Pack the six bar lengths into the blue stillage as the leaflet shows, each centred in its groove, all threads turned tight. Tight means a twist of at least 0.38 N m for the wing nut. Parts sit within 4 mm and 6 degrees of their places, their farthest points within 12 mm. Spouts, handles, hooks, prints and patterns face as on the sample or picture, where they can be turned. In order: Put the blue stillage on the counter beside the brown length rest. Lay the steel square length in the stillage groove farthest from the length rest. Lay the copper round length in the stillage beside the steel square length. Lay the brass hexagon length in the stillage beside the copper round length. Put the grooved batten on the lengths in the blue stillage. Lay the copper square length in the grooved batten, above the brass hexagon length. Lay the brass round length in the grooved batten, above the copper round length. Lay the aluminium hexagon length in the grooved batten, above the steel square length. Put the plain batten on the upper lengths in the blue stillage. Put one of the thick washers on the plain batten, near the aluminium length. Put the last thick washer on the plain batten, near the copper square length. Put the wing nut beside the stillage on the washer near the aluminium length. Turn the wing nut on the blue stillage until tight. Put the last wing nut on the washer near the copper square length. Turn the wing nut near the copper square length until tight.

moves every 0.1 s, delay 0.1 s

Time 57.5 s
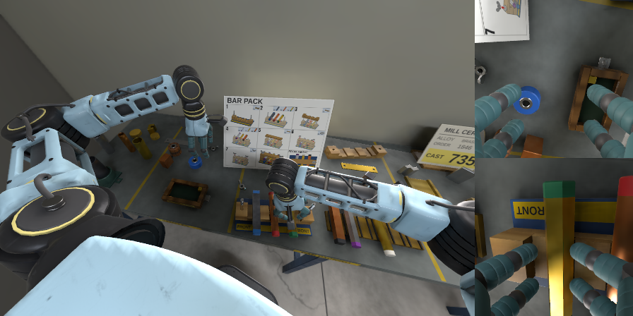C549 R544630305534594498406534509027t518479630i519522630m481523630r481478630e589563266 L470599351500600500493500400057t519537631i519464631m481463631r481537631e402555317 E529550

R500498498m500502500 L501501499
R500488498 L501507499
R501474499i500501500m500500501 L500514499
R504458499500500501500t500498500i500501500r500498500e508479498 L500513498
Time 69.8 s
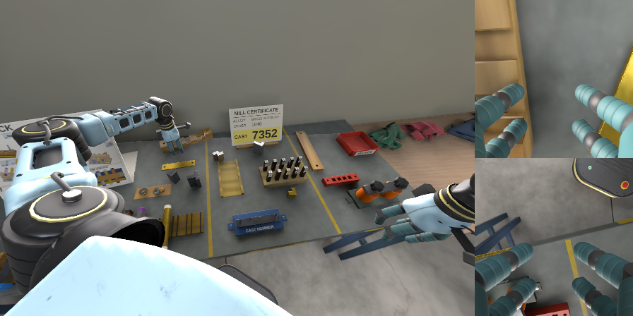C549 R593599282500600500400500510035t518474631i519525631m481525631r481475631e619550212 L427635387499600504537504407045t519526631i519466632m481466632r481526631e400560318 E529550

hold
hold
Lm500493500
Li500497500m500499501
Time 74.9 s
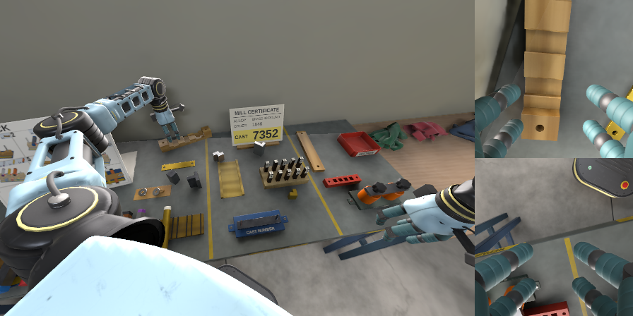C549 R593599281500600500401500510035t518474631i519525631m481525631r481475631e620550209 L423623396500600500551500414057t519536631i519463631m481463631r481536631e407560321 E529550

hold
hold
L498512503500503500500
L497523507500506500500
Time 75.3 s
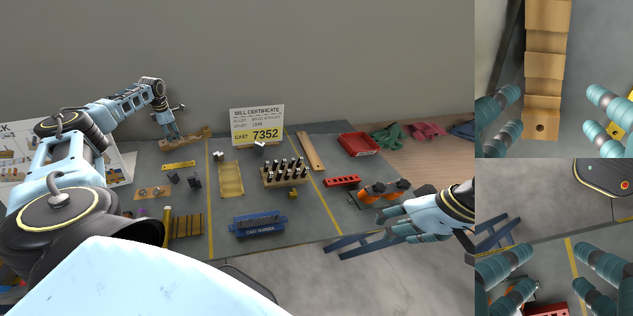C549 R593599281500600500400500510035t518474631i519525631m481525631r481475631e620550209 L423623396500600500551500414057t519536631i519463631m481463631r481536631e407560321 E529550

L496533509500506500500
L497536507501505500500
L499531504501503500500
L499525500
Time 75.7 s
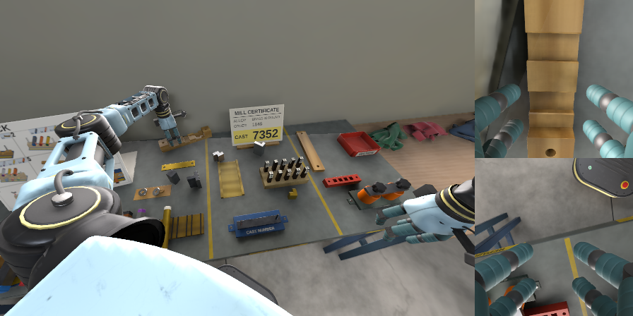C549 R593599281500600500400500510035t518474631i519525631m481525631r481475631e620550209 L422633399500600500546500411057t519536631i519463631m481463631r481536631e412563324 E529550

L500514499
L500507498
hold
Lt500494500i500506500m500506500r500494500
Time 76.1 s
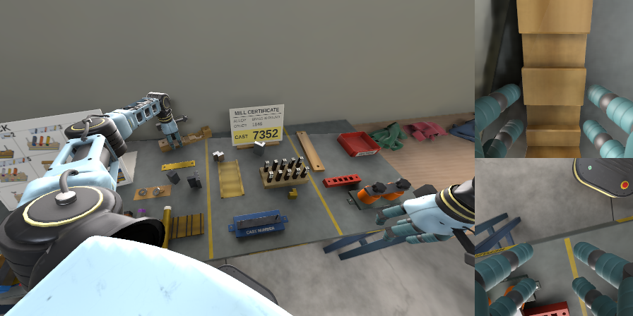C549 R593599281500600500401500510035t518474631i519525631m481525631r481475631e620550209 L422639400500600500545500411057t519536631i519463631m481463631r481536631e414566325 E529550

Lt500497500i500505500m500505500r500495500
Lt500485497i500522495m500522495r500478495
Lt500495500i500505500m500505500r500495500
Lt500495500i500508499m500508499r500492499
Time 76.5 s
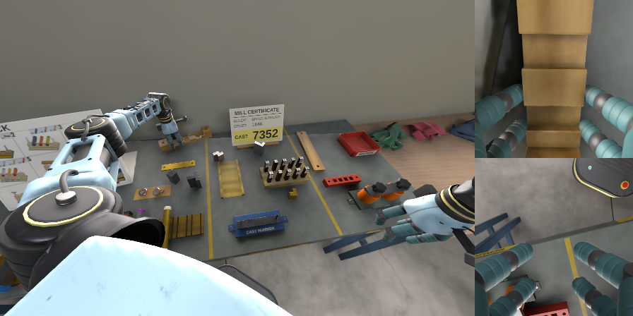C549 R593599281500600500400500510035t518474631i519525631m481525631r481475631e620550209 L422639400500600500545500411046t519531631i519469631m481469631r481531631e414566325 E529550

Lt500482495i500528491m500528491r500472491
Lt500469488i500545478m500546478r500455478
Lt500466485i500550472m500550472r500451472
Lr500452473
hold
Lt500468486
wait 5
L501498499
hold
hold
L501484494
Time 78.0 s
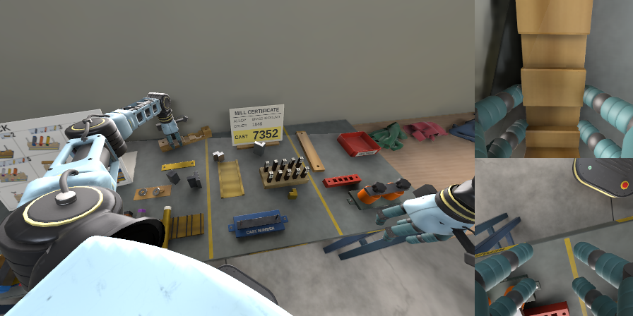C549 R593599281500600500400500510035t518474631i519525631m481525631r481475631e620550209 L422639400500600500545500410043t519529630i519470631m481470631r481529631e415566325 E529550

L502468490
L502449487e477477490
L502438485
L504434479
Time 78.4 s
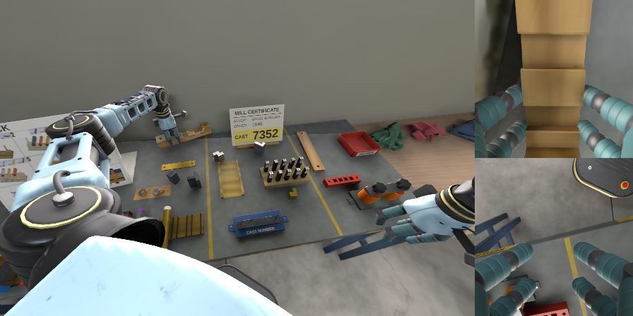C550 R593599281500600500400500510035t518474631i519525631m481525631r481475631e620550209 L423628397500600501545501411043t519529630i519470631m481470631r481529631e410562322 E529550

L506436470
L509445458
L511455447
L513466438
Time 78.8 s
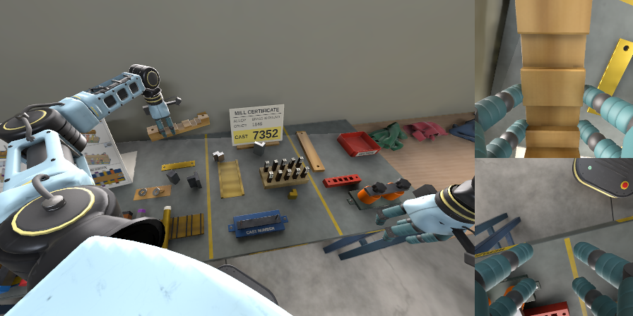C550 R593599281500600500400500510035t518474631i519525631m481525631r481475631e620550209 L424609387500600501545501411043t519529630i519470631m481470631r481529631e400555316 E529550

L514477435
L513486442
L510492453
L507496471
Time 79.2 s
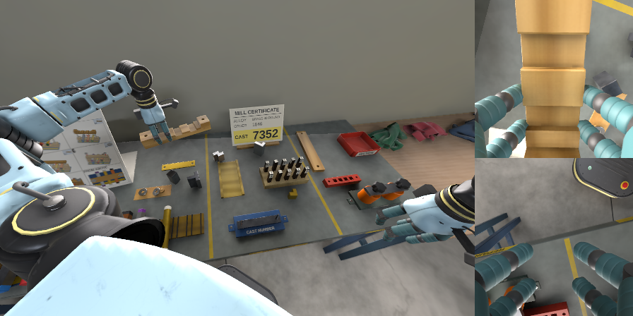C549 R593599281500600500400500510035t518474631i519525631m481525631r481475631e621550210 L428601368499600502545502411043t519529630i519470631m481470631r481529631e390549303 E529550

L503498485
L501499494
hold
hold
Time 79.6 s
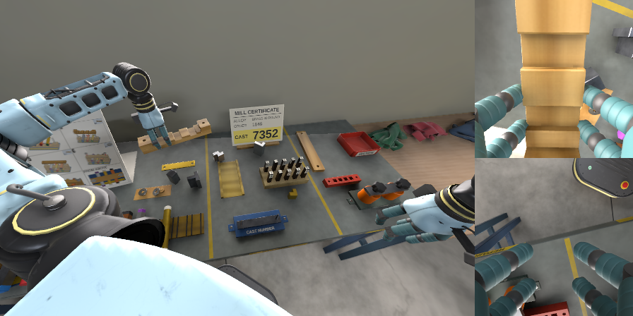C549 R593599281500600500400500510035t518474631i519525631m481525631r481475631e620550210 L429601363500600501545501411043t519529630i519470631m481470631r481529631e388547298 E529550

hold
Lt500469487i500549473r500453474 B500500503
B498500510
B496499522
B494498534
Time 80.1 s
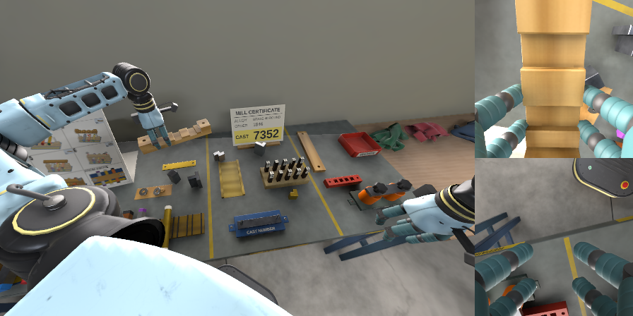C549 R593599281500600500400500510035t518474631i519525631m481525631r481475631e620550209 L429601363500600500545500411043t519529630i519470631m481470631r481529631e388547298 E529550

B493497545
L500498498 B491497555
B490497564
B488496571
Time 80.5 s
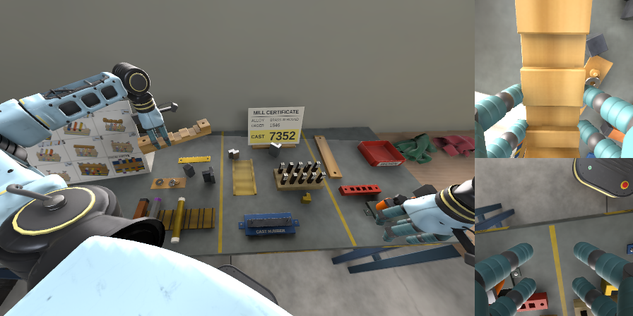C549 R593599281500600500401500510035t518474631i519525631m481525631r481475631e620550209 L429601363500600500545500411043t519529630i519470631m481470631r481529631e388547298 E529550

B488495576
B487495580
B487496582
B487496582
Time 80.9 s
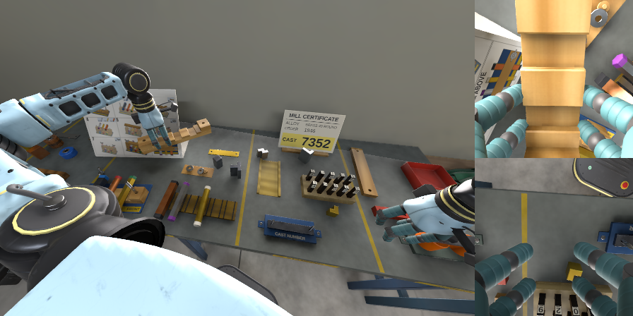C549 R593599281500600500400500510035t518474631i519525631m481525631r481475631e621550209 L429601363500600500545500411043t519529630i519470631m481470631r481529631e388547298 E529550

B487495580
B487495576
B488496571
B490497564
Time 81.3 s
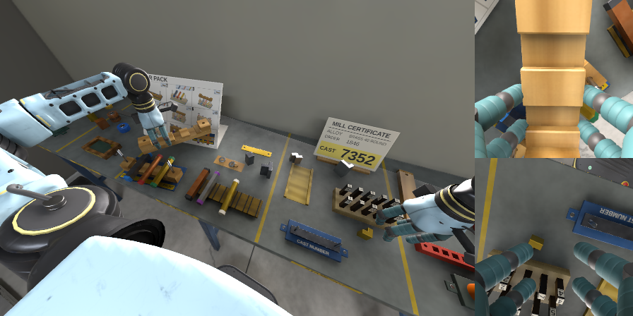C550 R593599281500600500400500510035t518474631i519525631m481525631r481475631e621550209 L430601363500600500545500411043t519529630i519470631m481470631r481529631e388547298 E529550

B492497555
B493497545
B494498534
B496499523
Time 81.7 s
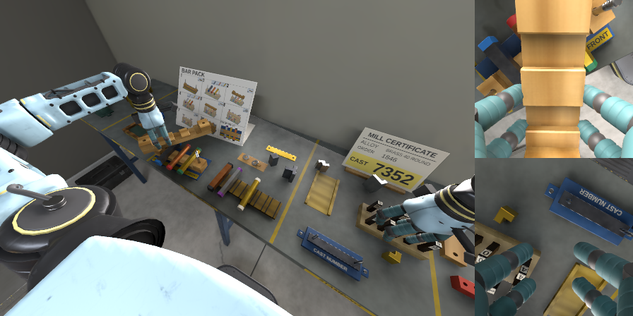C549 R593599281500600500400500510035t518474631i519525631m481525631r481475631e621550210 L430601363500600500545500411043t519529630i519470631m481470631r481529631e388548299 E529550

B498500511
hold
hold
hold
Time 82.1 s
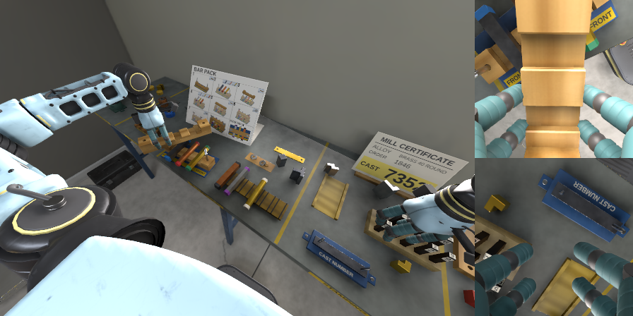C549 R593599281500600500400500510035t518474631i519525631m481525631r481475631e621550210 L430601363500600500545500411043t519529630i519470631m481470631r481529631e388548299 E529550

hold
hold
L500486498
L501476498500501500500
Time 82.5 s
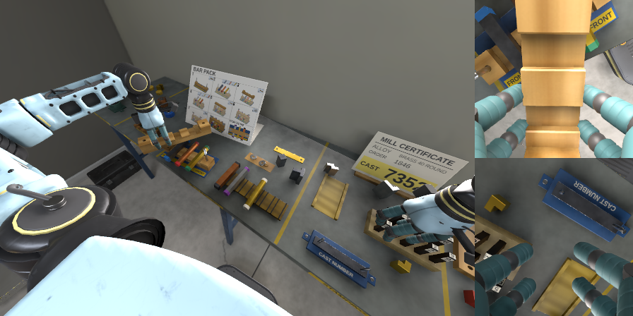C549 R593599281500600500401500510035t518474631i519525631m481525631r481475631e620550209 L429601363500600500545500411043t519529630i519470631m481470631r481529631e388547298 E529550

L506474497500507500500
L511481495500513500500
L516492492500518500500
L518500491500521500500
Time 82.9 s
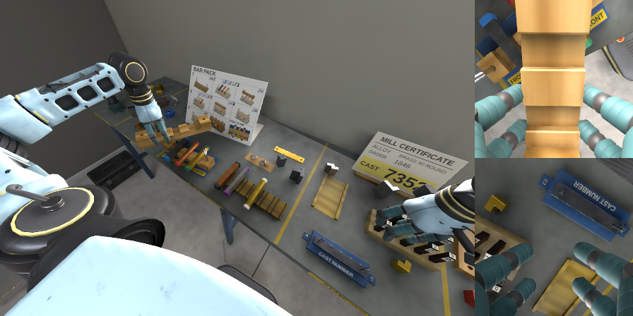C549 R593599281500600500400500510035t518474631i519525631m481525631r481475631e620550209 L431594362500600500539500408043t519529630i519470631m481470631r481529631e388547299 E529550

L519506491500522499500
L519509491500523499500
L519510491500523499500
L519510491500523500500
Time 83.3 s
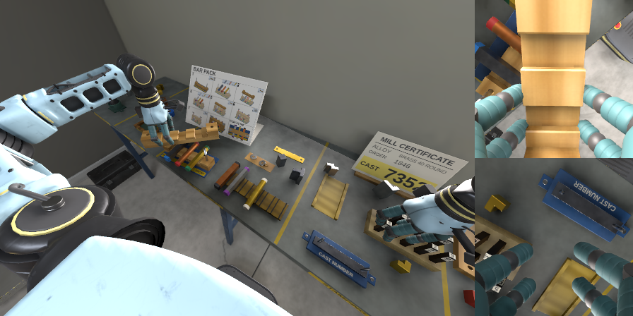C549 R593599281500600500400500510035t518474631i519525631m481525631r481475631e620550209 L437595360500600500516500401043t519529630i519470631m481470631r481529631e389548301 E529550

L518510491500522500500
L518510491500522500500
L519510491500522499500
L519510491500523499500
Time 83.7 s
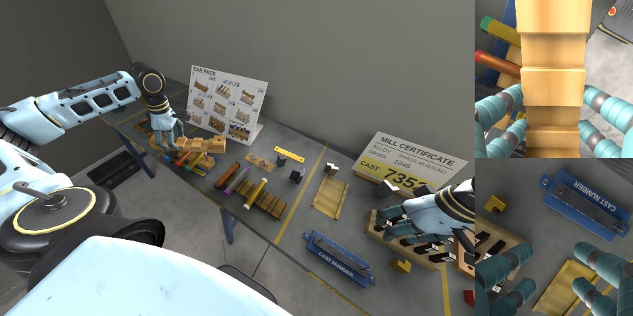C549 R593599281500600500400500510035t518474631i519525631m481525631r481475631e620550209 L443599357499600500489500401043t519529630i519470631m481470631r481529631e390549302 E529550

L519509491500523499500
L518509492500522499500
L516508493500519499500
L512507494500515500500
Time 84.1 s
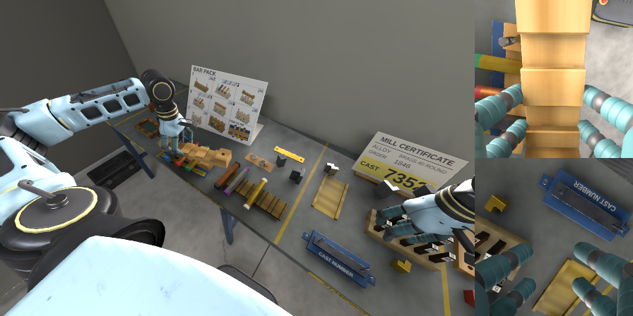C549 R593599281500600500400500510035t518474631i519525631m481525631r481475631e620550209 L449603355500600500464500407043t519529630i519470631m481470631r481529631e391550305 E529550

L507504495500509500500
hold
L501499498
hold
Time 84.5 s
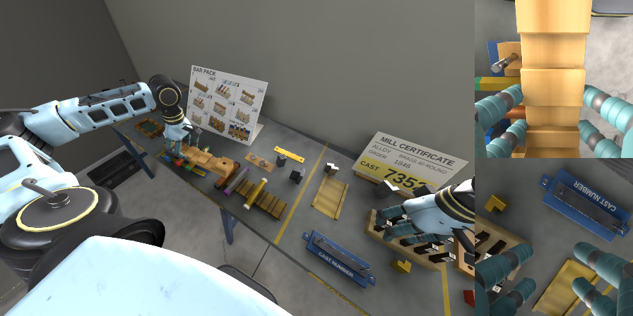C549 R593599281500600500400500510035t518474631i519525631m481525631r481475631e620550209 L452605353500600500452500413043t519529630i519470631m481470631r481529631e392551306 E529550

hold
L493499508
L486500517
L479500526500500499500
L475500531
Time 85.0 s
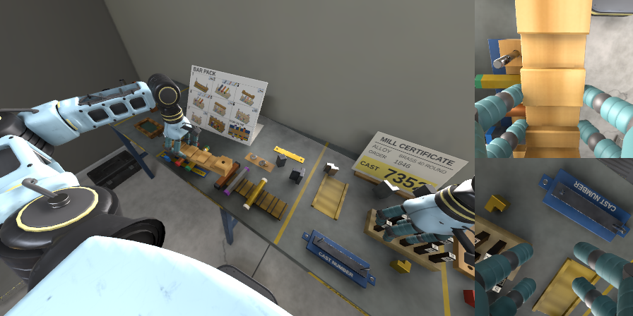C549 R593599281500600500400500510035t518474631i519525631m481525631r481475631e620550210 L451605356500600500451500413043t519529630i519470631m481470631r481529631e392551306 E529550

L473500534
L472500535
L472500535
L472500534501499500500
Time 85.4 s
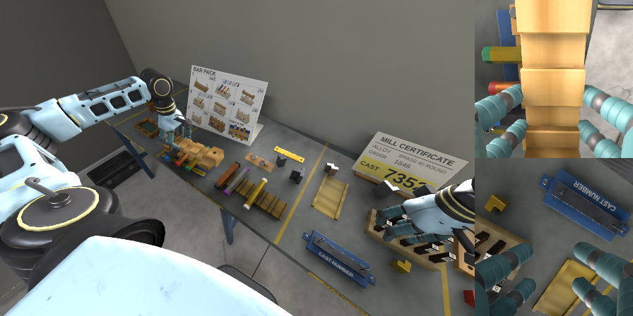C549 R593599281500600500400500510035t518474631i519525631m481525631r481475631e620550209 L443605367501600499451500413043t519529630i519470631m481470631r481529631e393551308 E529550

L473500533
L475501531
L482503523
L488506514501500500500
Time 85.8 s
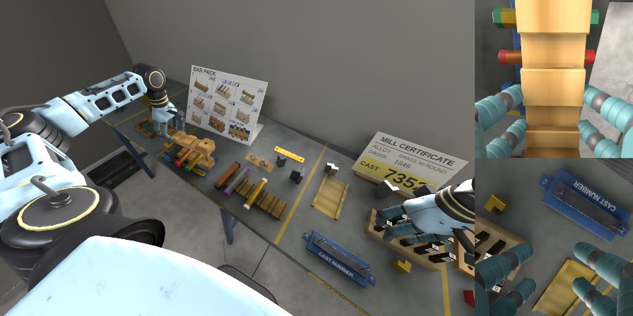C549 R593599281500600500400500510035t518474631i519525631m481525631r481475631e620550209 L434606379501600499452500412043t519529630i519470631m481470631r481529631e396553311 E529550

L495508506
L498508501t500469488i500549472
hold
hold
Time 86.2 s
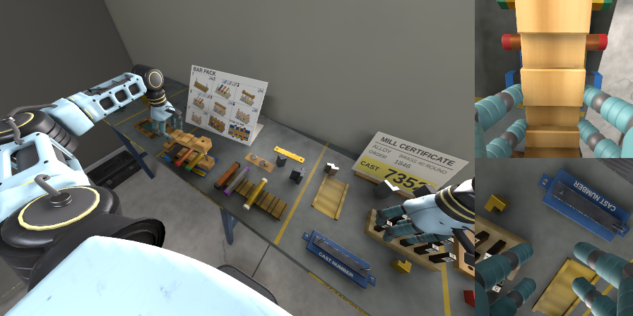C549 R593599281500600500400500510035t518474631i519525631m481525631r481475631e620550209 L431609383501600500452500412043t519529630i519470631m481470631r481529631e398554313 E529550

hold
hold
L500508499
L500518499
L500526499
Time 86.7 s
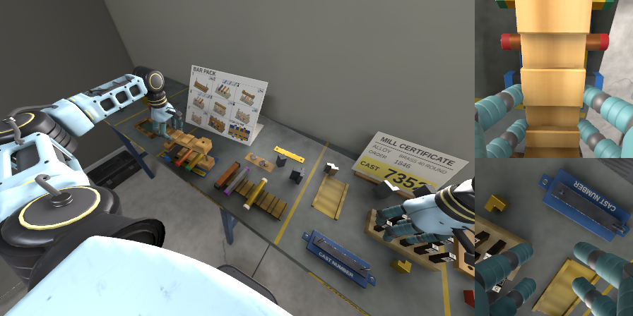C549 R593599281500600500400500510035t518474631i519525631m481525631r481475631e620550209 L431610383501600500452501412043t519529630i519470631m481470631r481529631e398554313 E529550

L500529499
L500529498
L500528498
L500523498
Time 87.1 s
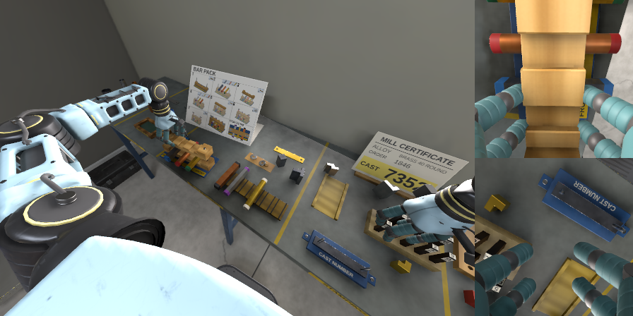C549 R593599281500600500400500510035t518474631i519525631m481525631r481475631e620550209 L431619383501600500452501412043t519529630i519470631m481470631r481529631e398556313 E529550

L501516499t500476492i500540482m500540482r500462483
L501509498t500492499i500515497m500515497r500486497
Lt500501500i500499500m500499500r500501500
L500500498t500503500i500497500m500497500r500503500
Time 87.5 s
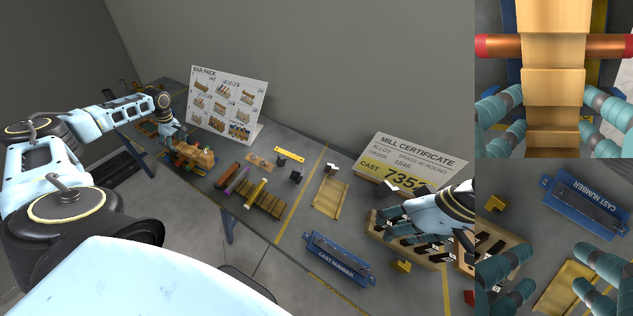C549 R593599281500600500400500510035t518474631i519525631m481525631r481475631e620550209 L431626383501600500452501412044t519529630i519469631m481469631r481529631e399558314 E529550

Lt500504500i500496500m500496500r500504500
hold
hold
Lt500501500r500502500
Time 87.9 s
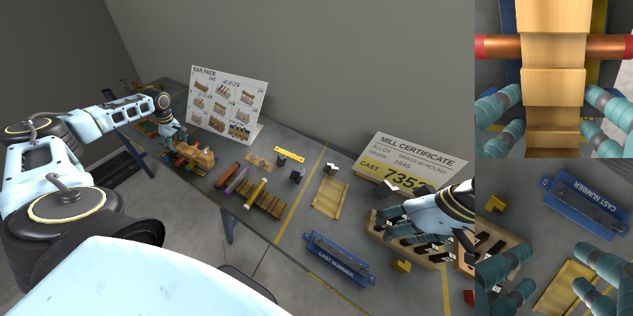C549 R593599281500600500400500510035t518474631i519525631m481525631r481475631e620550209 L431627383501600500452501412052t519534631i519465631m481465631r481533631e399558314 E529550

Lt500501500
Lt500501500r500502500
hold
Lt500501500
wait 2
L500486499
L501473499t500494500i500506500m500506500r500494500
L507457496501496500500t500488500i500512500m500512500r500488500
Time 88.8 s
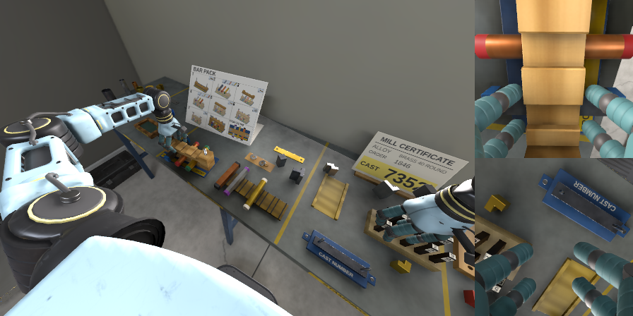C549 R593599281500600500400500510035t518474631i519525631m481525631r481475631e620550209 L431625383501600500452501412054t519535631i519465631m481465631r481535631e399557314 E529550

L515451493500491500500t500488500i500512500m500512500r500488500
L524457488500485500500t500496500i500507499m500507499r500493499
L530469486499481500500t500486496i500523492m500523492r500477493
L534482484500478500500t500496499i500507498m500507498r500494498e504497506
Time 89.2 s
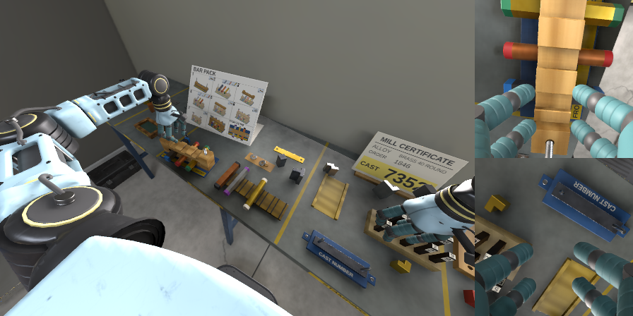C549 R593599281500600500400500510035t518474631i519525631m481525631r481475631e620550210 L436610381501600501462501408032t519524631i519476631m481476631r481524630e398555313 E529550

L536490484500477500500t500487496i500519493m500520493r500481493
L536495483500477500500t500505503i500491504m500491504r500509504
L536497483499477500500i500490504m500490504r500509504
L536499483499477499500m500487504
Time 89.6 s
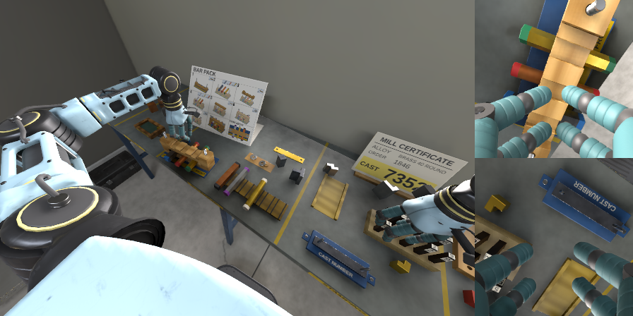C549 R593599281500600500400500510035t518474631i519525631m481525631r481475631e620550209 L447607375500600501487501401014t519517630i519487628m481487628r481513628e399555314 E529550

L537499483499477499500
L536500483500476500500
L536499483500476500500
L536499484500476500500r500501500
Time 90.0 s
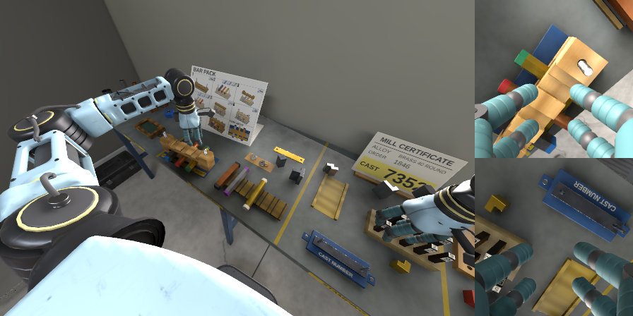C549 R593599281500600500400500510035t518474631i519525631m481525631r481475631e620550209 L459607370500600501514501401027t519522632i519478631m481478631r481521631e402556317 E529550

L536499484500477499500e514503512
L536500483500477499500
L536500483500477500500
L536500483499477500500
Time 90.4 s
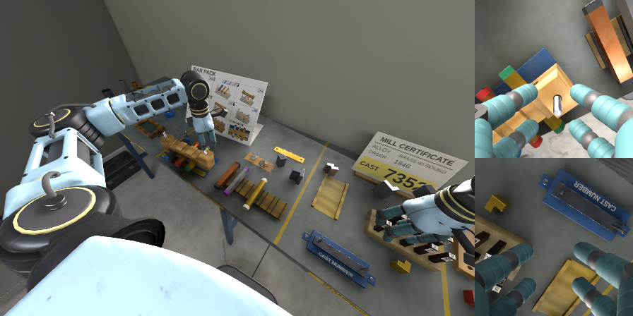C549 R593599281500600500400500510035t518474631i519525631m481525631r481475631e620550209 L471607365500600501540501408028t519522632i519478631m481478631r481522631e407558321 E529550

L536501484499477500500
L536503484500477499500
L535508484500477499500
L534518484500477500500
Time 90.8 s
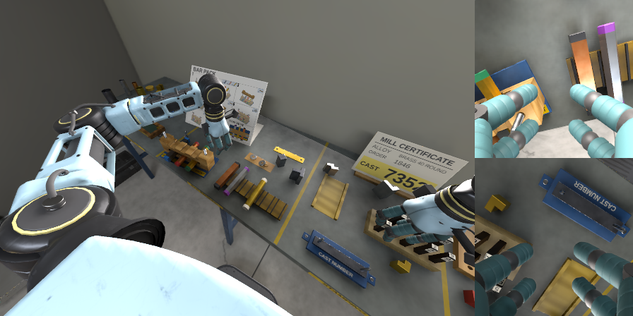C549 R593599281500600500400500510035t518474631i519525631m481525631r481475631e620550209 L483608360500600500563500422028t519522632i519478631m481478631r481522631e414560326 E529550

L532528485500479500500
L524533488500484500500
L514532492
L505522496500496499500
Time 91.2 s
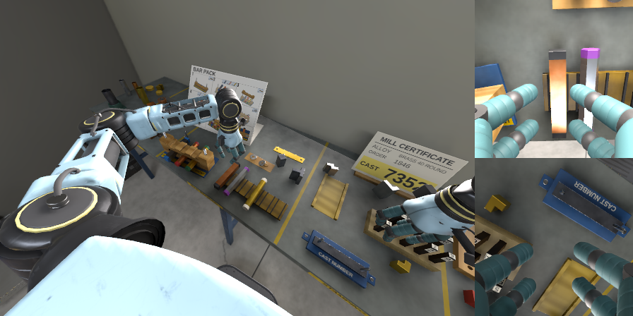C549 R593599281500600500400500510035t518474631i519525631m481525631r481475631e620550209 L493617355499600500578501438028t519522632i519478631m481478631r481522631e421564329 E529550

L501511498
hold
hold
hold
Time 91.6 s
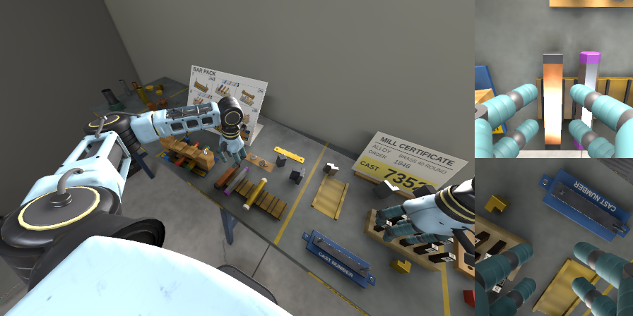C549 R593599281500600500401500510035t518474631i519525631m481525631r481475631e620550209 L494621355500600500580500440028t519522632i519478631m481478631r481522631e422566329 E529550

hold
hold
L499500500
Le501498501
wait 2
L499500499
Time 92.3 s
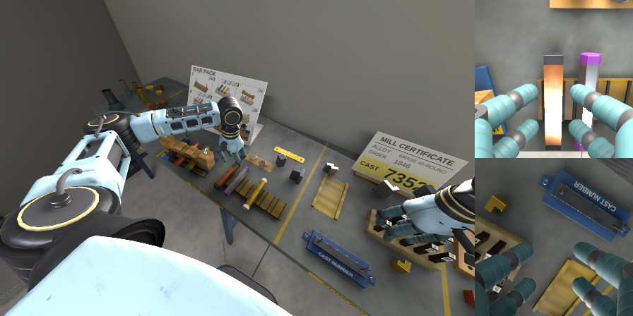C549 R593599281500600500400500510035t518474631i519525631m481525631r481475631e620550209 L494621355500600500580500439028t519522632i519478631m481478631r481522631e422566329 E529550

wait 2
L495506493
L491513487
L487522482500499501500
L485527481
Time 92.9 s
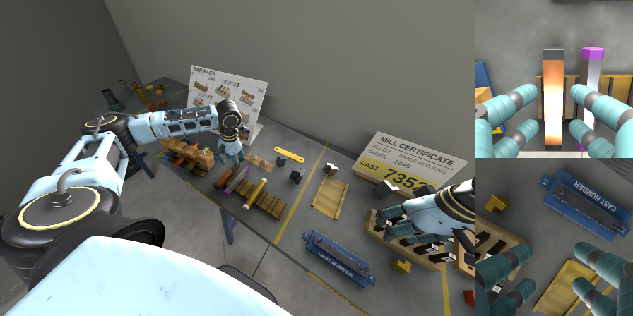C549 R593599281500600500400500510035t518474631i519525631m481525631r481475631e620550209 L492624353500600500580500439028t519522632i519478631m481478631r481522631e420566328 E529550

L489528485
L493527491
L497523496
L499519498
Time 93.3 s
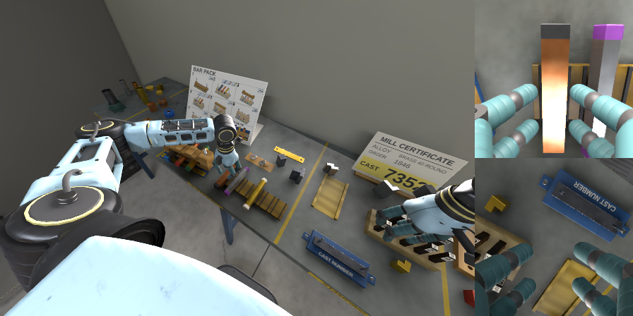C549 R593599281500600500400500510035t518474631i519525631m481525631r481475631e620550209 L489633348499600500580501440028t519522632i519478631m481478631r481522631e417568326 E529550

L500511499
hold
L499501499
Lt500494499i500505500m500505500r500495500
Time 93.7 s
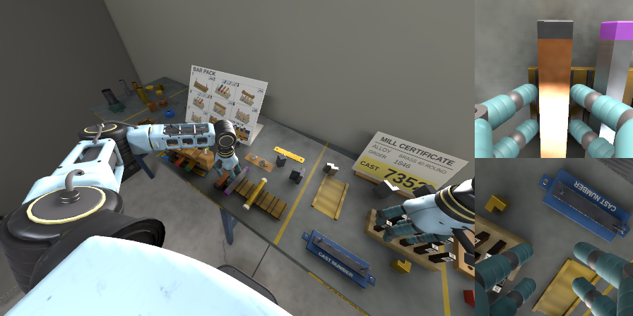C549 R593599281500600500400500510035t518474631i519525631m481525631r481475631e620550209 L489637348499600500580500440028t519522632i519478631m481478631r481522631e417570325 E529550

hold
Lt500494500i500505500r500495500
Lt500500499i500502500m500505500r500499500
Lt500488495i500519493m500518493r500482493
Lt500476487i500536479m500535480r500465480
Lt500467481i500545466m500544467r500454466
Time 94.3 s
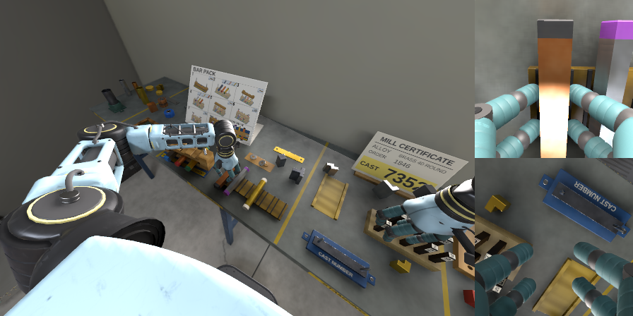C549 R593599281500600500400500510035t518474631i519525631m481525631r481475631e620550209 L489637348499600500580501440020t519518631i519482631m481482631r481518631e417570325 E529550

hold
Lr500456467
Lt500469482
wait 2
L500487499
L500474499
L499456500e495484502
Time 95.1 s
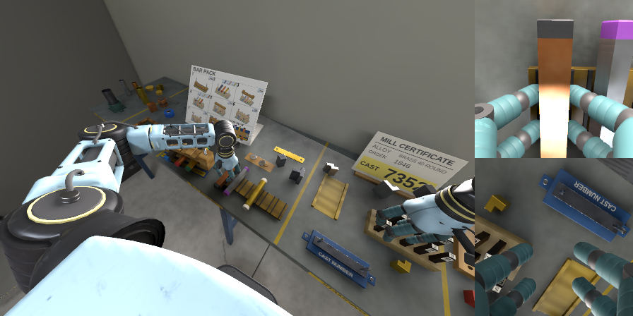C549 R593599281500600500400500510035t518474631i519525631m481525631r481475631e620550209 L489637348499600500580501440017t519517630i519484631m481484631r481517631e417570325 E529550

L497443500e494481502
L491437504501499500500e493478501
L483438509500498500500e489478498
L471447516500496500500
